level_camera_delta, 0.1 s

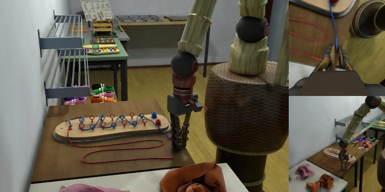R 128 534 918, 1 100 1, 87 -1 50, 16. Camera 556, 0 37 93, 100 -1 0

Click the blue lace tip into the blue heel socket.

R499499503500500500499
